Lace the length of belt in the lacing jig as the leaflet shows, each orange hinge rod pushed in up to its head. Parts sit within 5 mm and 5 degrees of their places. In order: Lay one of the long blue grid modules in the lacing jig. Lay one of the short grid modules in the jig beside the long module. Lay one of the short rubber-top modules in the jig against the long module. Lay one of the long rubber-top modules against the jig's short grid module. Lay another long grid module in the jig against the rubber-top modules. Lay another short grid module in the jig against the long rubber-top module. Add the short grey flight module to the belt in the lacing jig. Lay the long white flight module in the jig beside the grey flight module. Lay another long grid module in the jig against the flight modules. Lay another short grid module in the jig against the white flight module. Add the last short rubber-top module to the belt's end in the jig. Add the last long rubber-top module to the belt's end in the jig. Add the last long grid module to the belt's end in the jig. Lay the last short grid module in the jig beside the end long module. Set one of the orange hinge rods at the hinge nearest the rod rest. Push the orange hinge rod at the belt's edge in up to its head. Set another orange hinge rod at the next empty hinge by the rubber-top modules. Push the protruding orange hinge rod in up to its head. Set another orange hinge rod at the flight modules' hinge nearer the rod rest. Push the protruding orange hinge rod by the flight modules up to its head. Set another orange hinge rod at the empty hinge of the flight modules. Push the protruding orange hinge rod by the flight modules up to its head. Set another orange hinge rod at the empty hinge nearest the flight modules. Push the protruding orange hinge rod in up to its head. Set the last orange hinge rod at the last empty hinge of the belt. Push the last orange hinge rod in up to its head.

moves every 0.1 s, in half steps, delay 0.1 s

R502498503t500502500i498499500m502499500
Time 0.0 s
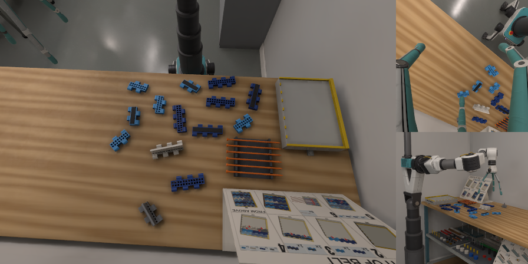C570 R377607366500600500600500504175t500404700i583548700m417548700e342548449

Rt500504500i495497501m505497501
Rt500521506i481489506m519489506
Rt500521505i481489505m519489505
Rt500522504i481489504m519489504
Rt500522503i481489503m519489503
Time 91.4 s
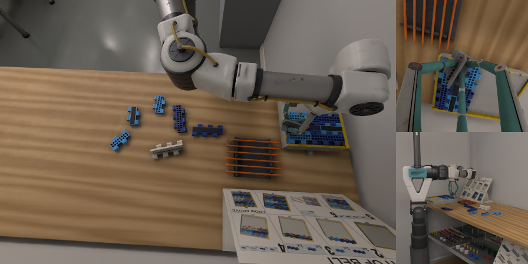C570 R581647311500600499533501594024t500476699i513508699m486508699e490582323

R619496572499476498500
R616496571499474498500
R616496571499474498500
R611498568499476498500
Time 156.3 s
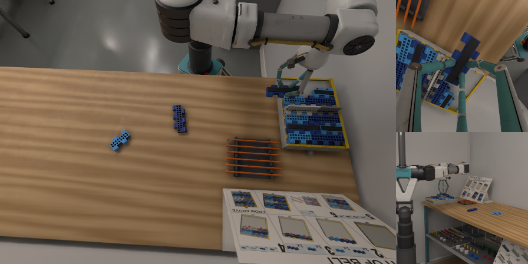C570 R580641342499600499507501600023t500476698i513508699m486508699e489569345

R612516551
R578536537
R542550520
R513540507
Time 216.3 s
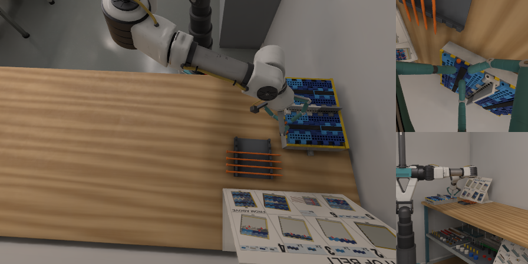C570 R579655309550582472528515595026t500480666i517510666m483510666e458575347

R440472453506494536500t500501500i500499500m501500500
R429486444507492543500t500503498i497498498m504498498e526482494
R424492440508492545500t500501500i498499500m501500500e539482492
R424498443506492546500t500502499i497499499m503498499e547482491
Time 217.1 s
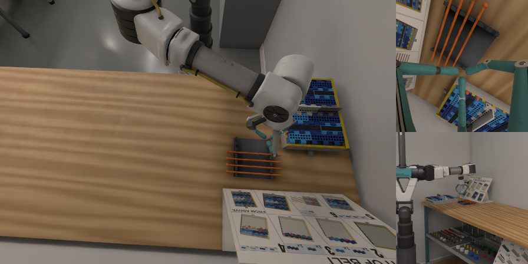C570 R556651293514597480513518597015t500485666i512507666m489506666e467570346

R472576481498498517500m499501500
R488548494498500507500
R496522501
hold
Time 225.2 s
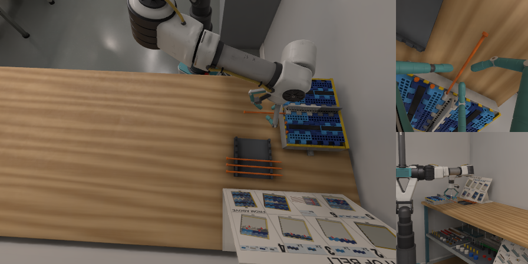C570 R562662325508600498508502600039t500474668i523513667m477513667e470573345

R446482500483514460500
R447484501482514458500
R449486500482514458500
R449490500480514459500
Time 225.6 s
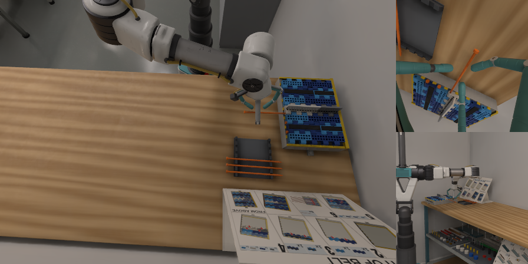C570 R555659324528595488516508598039t500474668i523513667m477513667e446574351

R450494499480512462500
R459508497486508473500
R472524497493504485500
R491528495
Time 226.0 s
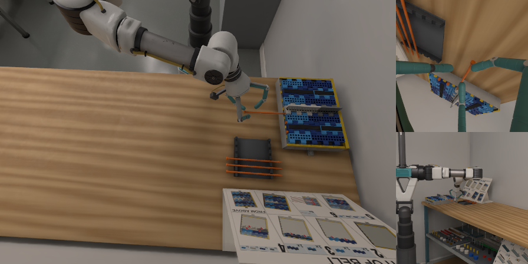C570 R547658322549583473527515595039t500474668i523513667m477513667e427576361

R507522497
R519510498
R527500502
R537492501
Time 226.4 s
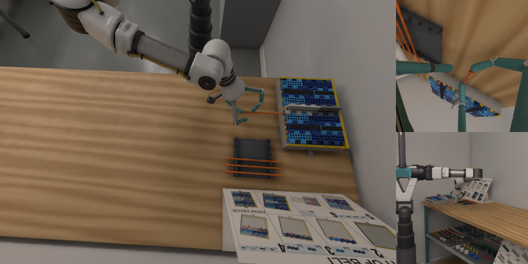C570 R547662321551582472528515595039t500474668i523513667m477513667e427576361

R546488499
R557488501
R566490499
R571492499
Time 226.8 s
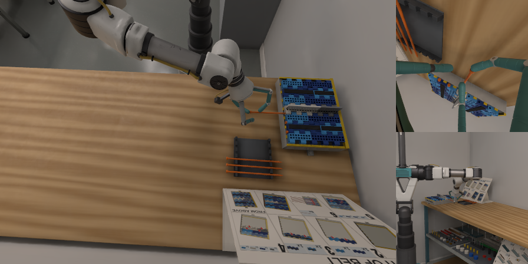C570 R554661321551582472528515595039t500474668i523513667m477513667e433576357

R573494498
R574494500e567492469
R576494498
R576494498
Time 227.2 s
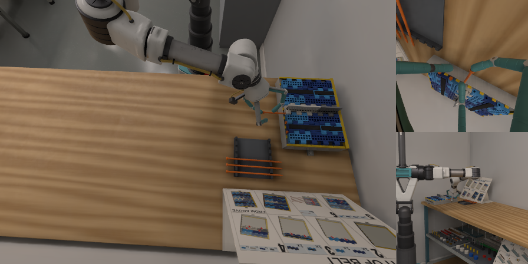C570 R566661320551582473528515595039t500474668i523513667m477513667e445576351

R576496498
R567496500
R557496501
R540496502
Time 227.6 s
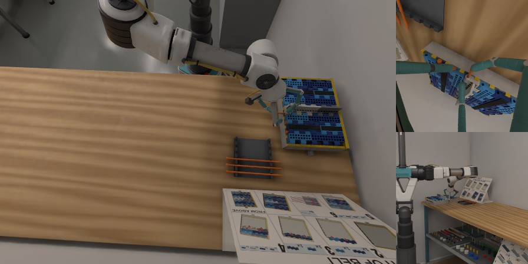C570 R579660319551582472528515595039t500474668i523513667m477513667e458574347

R527498502
R514498502
hold
hold
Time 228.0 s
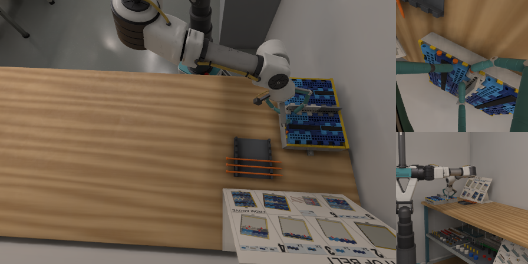C570 R585660318551582472528515595039t500474668i523513667m477513667e463574346

hold
R491488505t500506500m505497500
R481478505t500510500m509495500
R471470505t500502499i496498499m503499499
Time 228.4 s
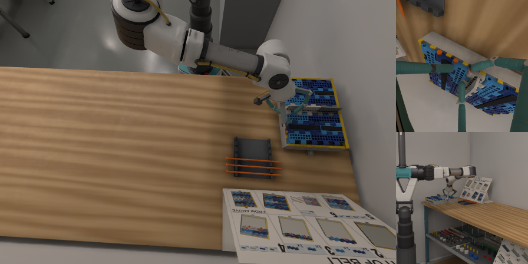C570 R585660318551582472528515595035t500478668i523513667m480511667e463574346

R468464505t500502498i492496498m503498498
R470456498500500503500t500503500i499499500m502499500
R473450486501500507500t500504501i497498501m503498501
R463458460502498519500i497498501
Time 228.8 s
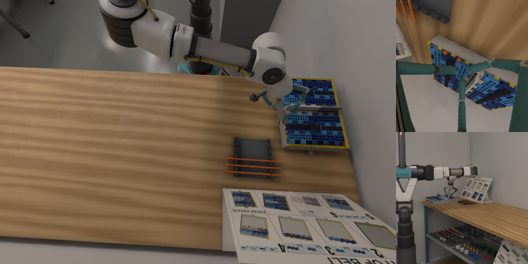C570 R580653318550582472528515595024t500483667i519511667m485509667e457574347

R448472434502496532500e510482497
R437484415503494539500t500501500i499500500m501499500
R432490411501494540500t500500501i498499500m500500501
R430494410501494540500t500499500i499499500
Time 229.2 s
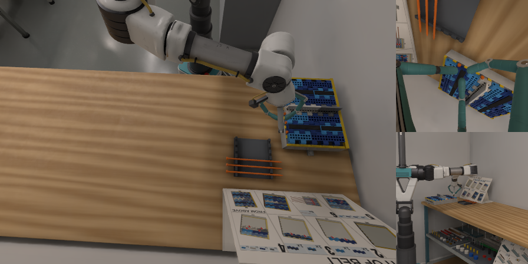C570 R572650309538589474524518596020t500484667i515509667m486508667e458571347

R428496409500494541500t500499500
R430502410500494541500
R433514413500494541500m500500499
R440540425497496535500
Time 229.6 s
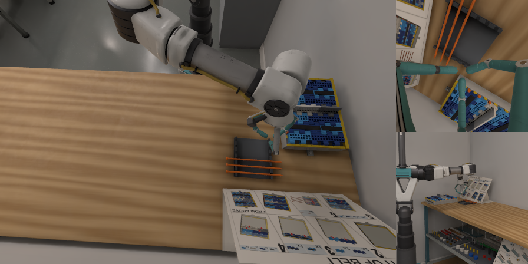C570 R558650293517596476515521597019t500484668i514508667m486508668e464569346

R451566439498496530500
R467576462497498518500
R481568479498500510500
R493542495
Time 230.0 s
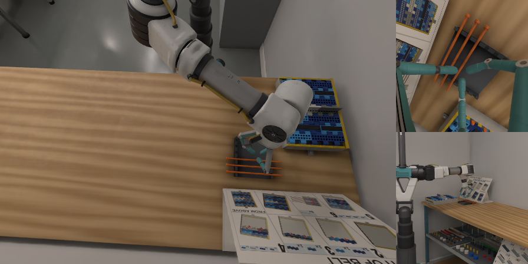C570 R547662280499597477508523597019t500484668i514508667m486508667e473571345

R497516502498500501500
hold
R500496503
R500496503
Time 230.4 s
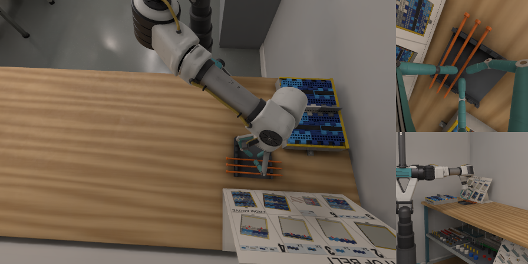C570 R547665280498597476508524597019t500484668i514508667m486508667e474573345

R500500503e507500499
R501512504e510502500
R500526503
R500534503
R500532503
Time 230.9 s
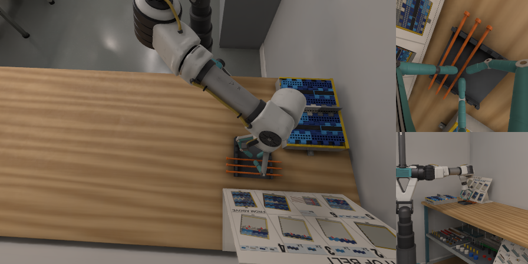C570 R547668280498597476508524597019t500484668i514508667m486508667e475573345

R500518503
R498506504
hold
hold
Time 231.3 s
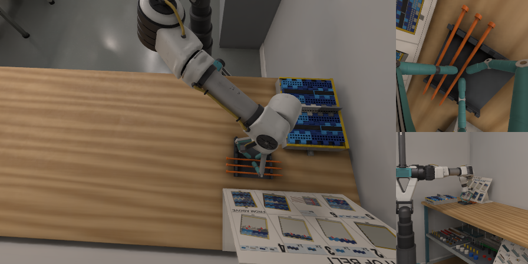C570 R547672280498597476508524597019t500484668i514508667m486508667e476575345

Rt500505500i496498500m504498500
R500498503
Rt500505500i496498500m504498500
Rt500501500i499500500m501500500
Rt500503498i497498498m503498498
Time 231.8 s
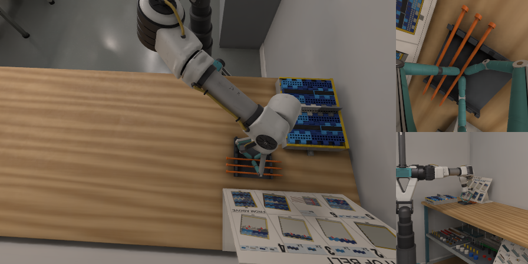C570 R547672280498597476508524597010t500488668i510506667m490506667e476575345

hold
Ri497498499m503498499
Rt500503499
hold
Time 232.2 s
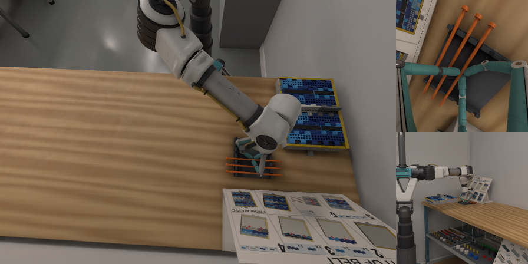C570 R547672280498597476508524597006t500489667i508505666m493505666e476575345

hold
hold
hold
hold
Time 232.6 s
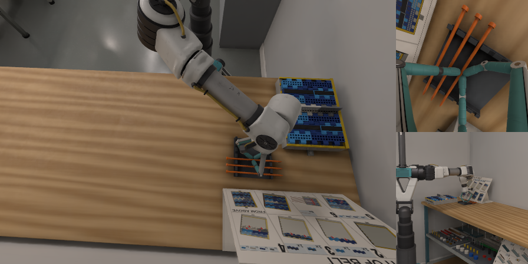C570 R547672280498597476508524597005t500490667i507505666m493505666e476575345

hold
hold
R500494503
R500488503
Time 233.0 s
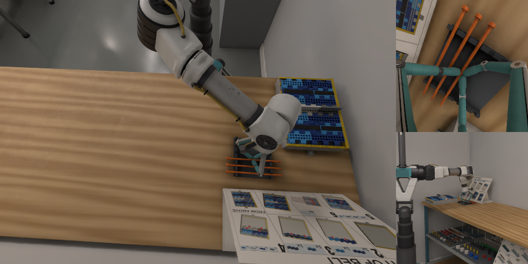C570 R547672280498597476508524597005t500490667i507505666m493505666e476575345

R500484503
R498474504
R498462507
R500456523
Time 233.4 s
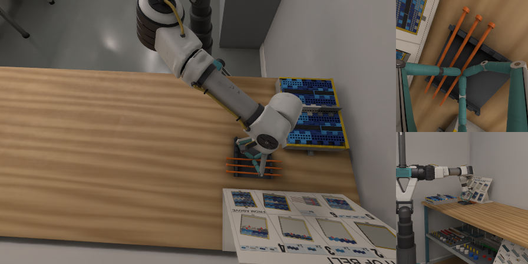C570 R547671279498597476508524597005t500490667i507505666m493505666e476574345

R503462552503500500500
R507474579506500501500
R508486596510500500500
R508494603513500500500
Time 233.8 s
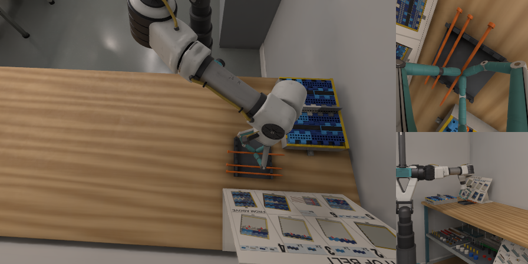C570 R547665286498597477508523597005t500490667i507505666m493505666e472572345

R508496606514498499500
R507498607516498500500
R507498607516498500500e484496502
R507498607516500500500
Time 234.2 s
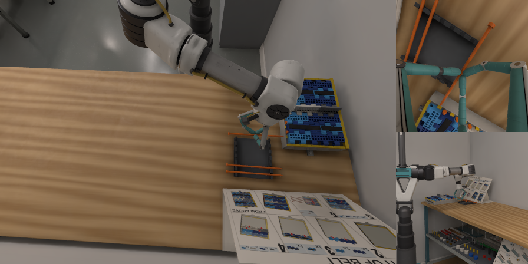C570 R549664304499599484507516598005t500490667i507505666m493505666e467572345

R508498606517500499500
R507498605516500498500
R507498599514500499500
R506498587513500500500
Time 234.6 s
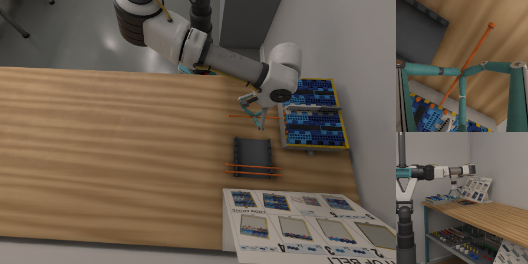C570 R551664323500600493507507600005t500490667i507505666m493505666e466571346

R507498569510500500500
R503498546507498499500
hold
R499498511503500500500
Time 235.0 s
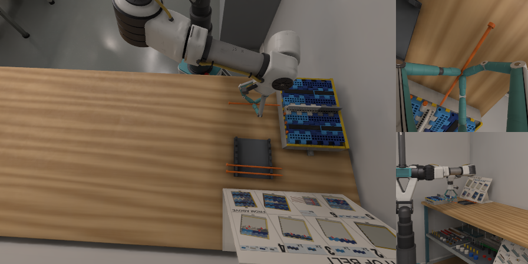C570 R552665335500600499507501600005t500490667i507505666m493505666e465572346

hold
hold
hold
R510496500
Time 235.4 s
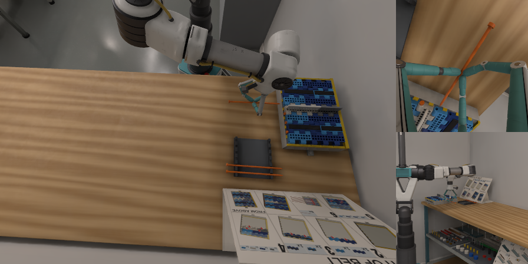C570 R552665337500600500507500600005t500490667i507505666m493505666e465572346

R519498498
R526498497500500503500
R529498498
R530498499
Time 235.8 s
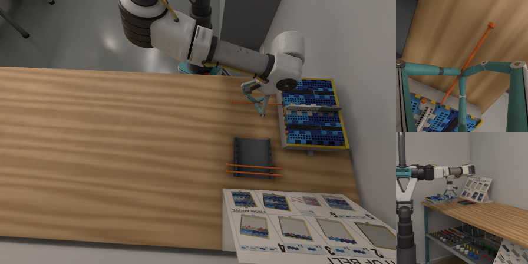C570 R555665336499600500507500600005t500490667i507505666m493505666e468572345

R534498501
R540498502499500498500e539496497
R546496499
R551496500
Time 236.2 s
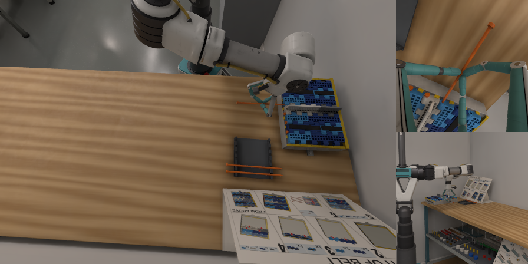C570 R561665335499600500507500600005t500490667i507505666m493505666e474572345

R550498498
R537498501
hold
hold
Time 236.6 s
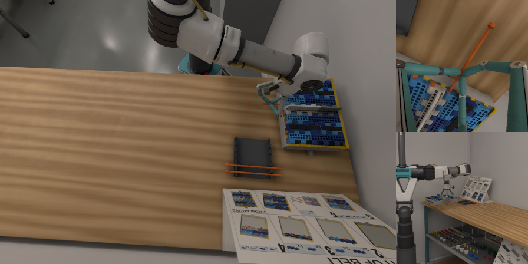C570 R569665335499600500507500600005t500490667i507505666m493505666e483571344

hold
Rt500503499i499498499m501498499
Rt500498499i503501500m497500500
Rt500490500i510505501m489505501
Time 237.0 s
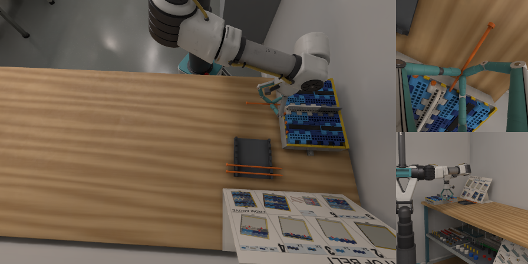C570 R569665335499600500507500600005t500490667i507505666m493505666e483571344

Rt500484501i515508502m485508502
Rm488507501
Ri506503500m492504500
Rm497501500
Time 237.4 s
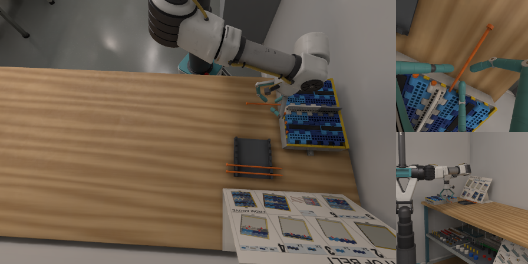C570 R569665335499600500507500600037t500475668i521513668m478513668e483571344

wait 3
R497494502
R484486502499502498500
R470476504498502494500
R456474502493506482500
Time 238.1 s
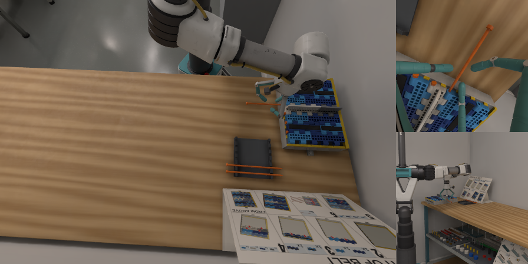C570 R568665335499600500507500600039t500474668i522513667m477513668e482571344

R452476500490508472500
R452482497487510464500
R455484498486510463500
R456486499486512463500
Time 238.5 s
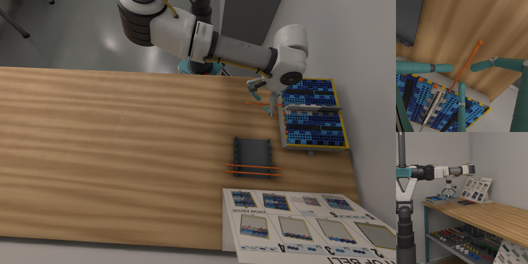C570 R562661334513599495512504599039t500474668i522513667m477513668e465571346

R457488501484512464500
R457488501484512464500
R457488501483510465500
R456490499483510465500
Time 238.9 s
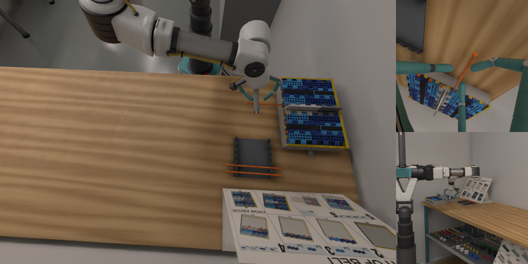C570 R556659333531594485519509598039t500474668i522513667m477513668e444574352

R458496498484510467500
R465508497488508476500
R476520496
R492524496
